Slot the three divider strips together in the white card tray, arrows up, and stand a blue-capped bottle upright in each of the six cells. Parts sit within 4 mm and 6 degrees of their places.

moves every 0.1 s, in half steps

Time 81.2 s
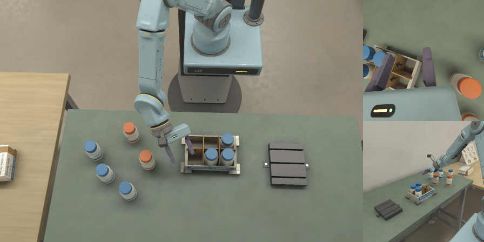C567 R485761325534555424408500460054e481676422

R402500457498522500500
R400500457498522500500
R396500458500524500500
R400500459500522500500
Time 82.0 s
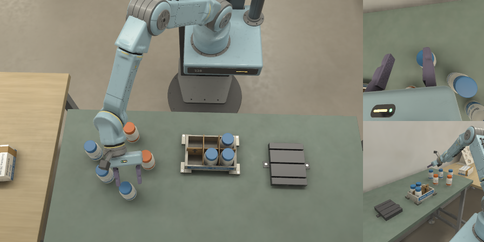C567 R443763307508555417400500490054e472690411

R468524487
R491520495
R500510498500502502500
R500502500e493502505
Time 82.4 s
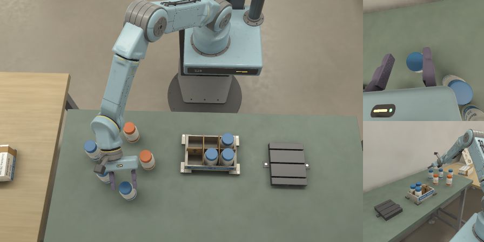C567 R441767306507555417400500492054e470694409

Re493500505
hold
hold
hold
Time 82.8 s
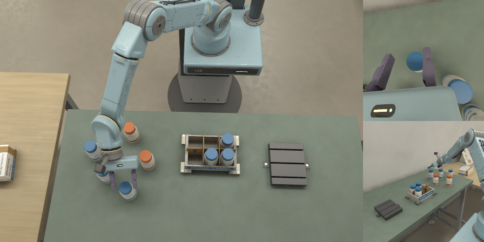C567 R441766306506555416400500493054e469694410

R502514502500498498500
R504528501498498498500
R504536501
R504536501
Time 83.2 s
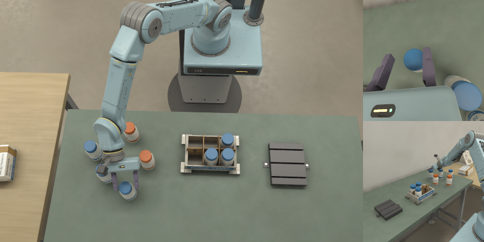C567 R442772307507554416400500492054e466697410

R502530500
R502522500500500500460
R504512499500500500460
R502506502500500500460
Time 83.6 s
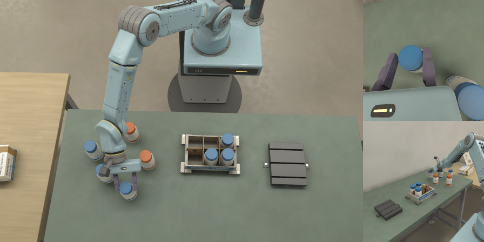C567 R442776307507554416400500492045e465699409

R500504500500500500460
R500502500500500500490
R500502500502500500490
R500502500502500500490
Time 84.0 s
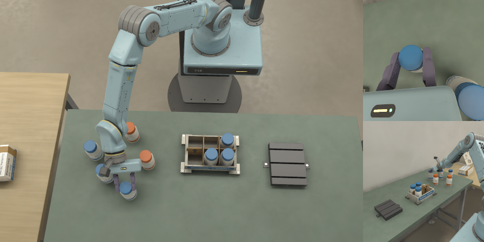C567 R442776307507554416400500492039e465699409

R500502500500500500500
hold
hold
R500490500
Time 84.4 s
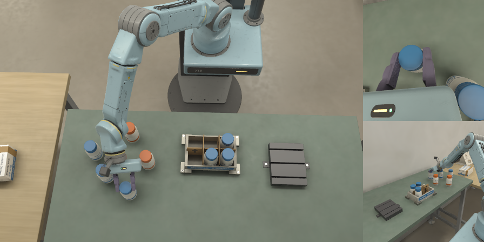C567 R442776307507554416400500492039e464699409

R500472500
R506440501
R515420506
R537418516500496500500
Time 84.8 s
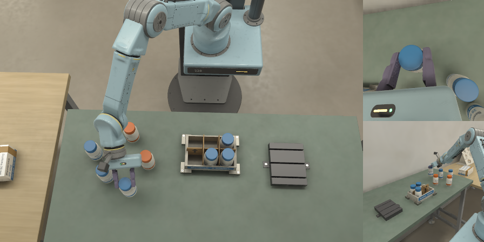C567 R444765307507554416400500492039e470692411

R556430523500490500500
R573448527500478500500
R580466532500468500500
R589480536500464500500
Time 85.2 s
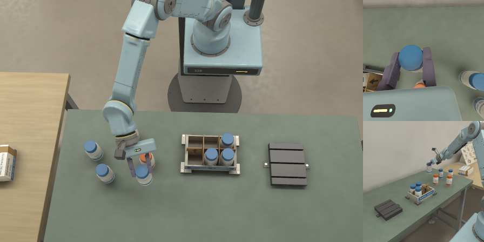C567 R461753315522554419403500474039e477682418

R600488541500462500500
R606496542500460500500
R602500542500462498500
R596502541500462498500
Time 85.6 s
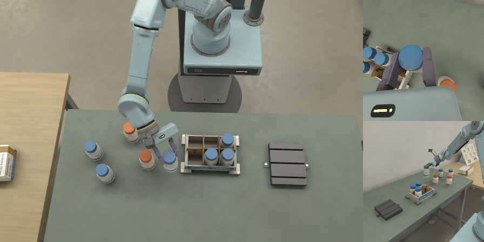C567 R483752324544554428415500448039e481676422

R587504537500464500500e504494510
R578506532500470500500
R570506529500480500500
R550510522500490500500
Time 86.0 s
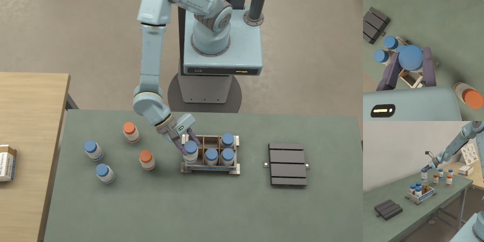C567 R499753331556554437426500433039e483674424

R529514514
R513510506
hold
hold
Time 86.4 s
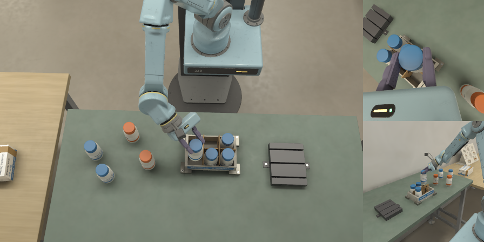C567 R502755332557554438426500433039e484674425

hold
R500504500
R502510500
R502514500
R502514500
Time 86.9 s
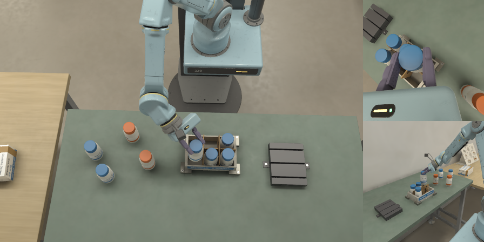C567 R502757332557554438426500433039e483675424

R500518500
R500524500
R500536500
R500544502
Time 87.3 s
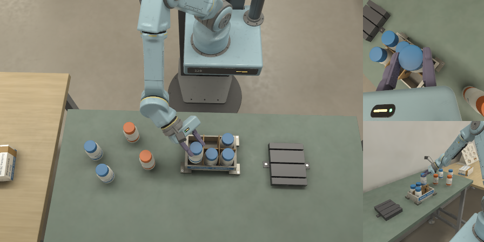C567 R502763332557554438426500433039e481678421

R498550500
R498548500
R500540502
R502530502
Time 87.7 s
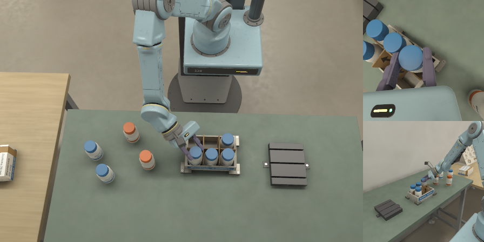C567 R502773332557554438426500433039e476683417

R502518500
R500512500e489510498
Re490506500
hold
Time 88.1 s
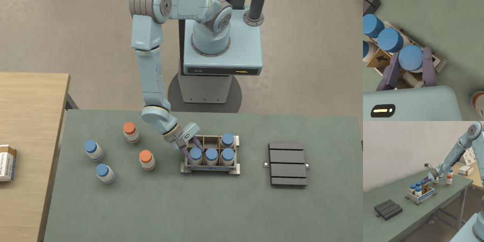C567 R502776332557554438426500433039e473685416

hold
R500500500
R500500500500498500510
R500500500500498500509
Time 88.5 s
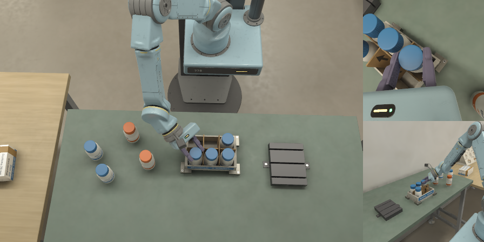C567 R502776332557554438427500432039e473685416

hold
hold
R500498500
R498488498
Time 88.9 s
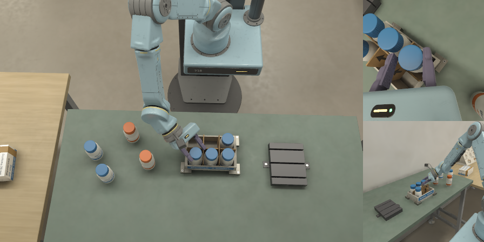C567 R502776332557554438427500432048e473685416

R495472497
R484448499
R470430503500504500500
R446436507500514500500
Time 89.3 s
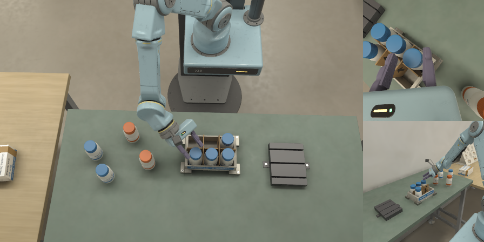C567 R498765332556554438426500433048e478679421

R427458510500524500506
R409476511500530500500
R397488513502534500500
R389494514502534502500
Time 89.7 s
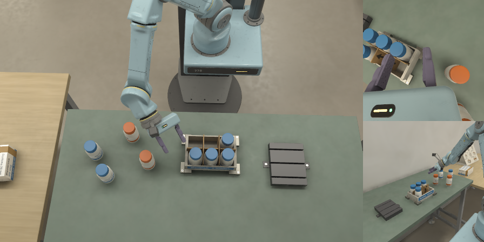C567 R479759334542554427413500450054e478675427

R387498514500534502500e479502524
R389500516500534500500
R389502516500532500500
R389500516500532500500
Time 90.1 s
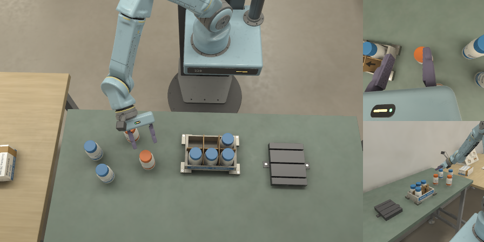C567 R454758337523555420404500473054e474676431

R389502516500532500500
R387502516500534500500
R391502515502534502500
R397504517502536502500e480514503
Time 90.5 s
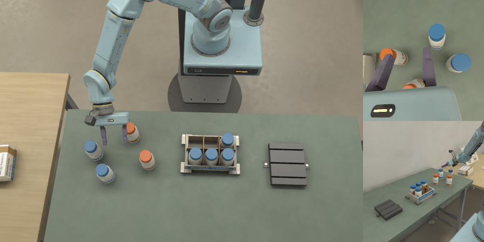C567 R433759340505555417400501495054e469679432

R401508516500536500500
R413520514500526500500
R427528512500518502500
R457534507
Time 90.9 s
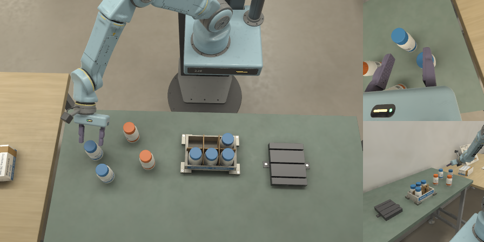C567 R411763344485556418402500518054e464684431

R486528502500502500500
R498516500
hold
hold
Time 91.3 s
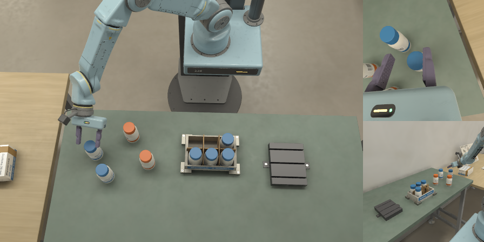C567 R409767344484556418402500519054e461686430

hold
R500514500
R500528500
R500538500
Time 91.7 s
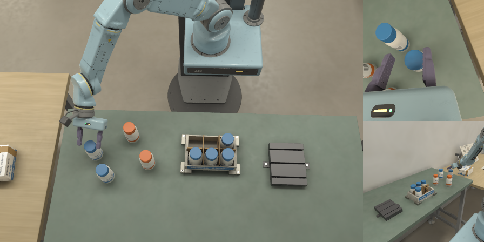C567 R409770344484556418402500519054e460688430

R502536500
R504530501
R504522499500500500460
R502512500500500500460
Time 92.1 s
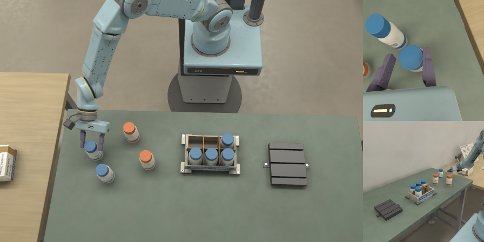C567 R409776344484556418402500519047e458691428

R502508500500500500460
R502502500500500500460
R500502500
R500502500
